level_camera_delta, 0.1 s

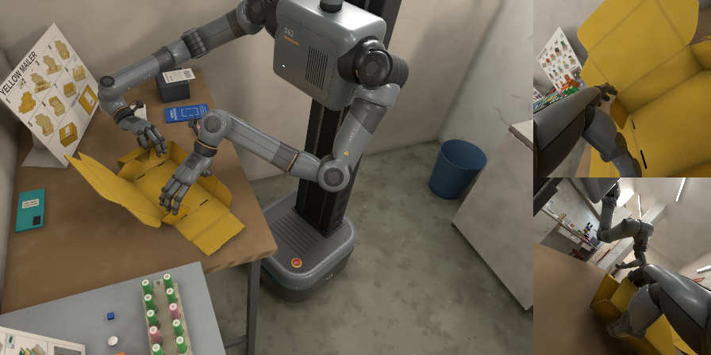R -313 880 939, 39 81 -44, 64 -58 -50, 57, tips 17 9 123, 27 82 124, 6 81 124, -13 41 61. L -181 859 755, 0 100 -1, 62 1 78, 96, tips 17 36 106, 32 -130 106, 6 -131 107, -20 -130 104. Base. Camera 1743, 4 72 69, 100 -5 0

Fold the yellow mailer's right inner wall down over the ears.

R500499500500500500485t500505500i500497500m500499500r500500499 L500507501503500499499t500501499i500499500m500500499r500500500 B500500500
